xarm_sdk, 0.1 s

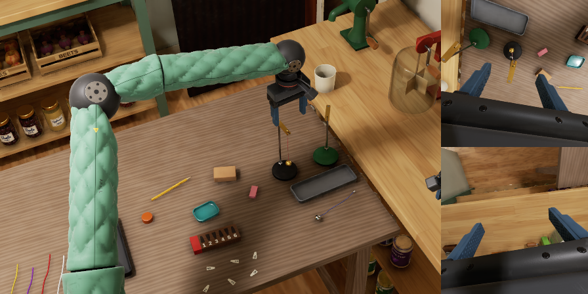R 892 78 363, 0 0 -100, 0 100 0, 110. L 780 612 276, 0 -1 -100, -100 0 0, 77. Camera 144 -466 1513, 25 64 -73, 89 -45 -9
right.set_servo_cartesian([891.7, 78.0, 362.8, -179.9, -0.1, -180.0])
right.set_gripper_position(850)
left.set_servo_cartesian([780.1, 612.3, 276.2, 179.9, -0.3, -89.8])
left.set_gripper_position(592)

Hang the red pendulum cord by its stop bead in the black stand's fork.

right.set_servo_cartesian([891.9, 78.0, 362.7, -179.9, 0.0, -180.0])
left.set_servo_cartesian([780.6, 602.6, 295.6, 179.8, -0.3, -89.8])
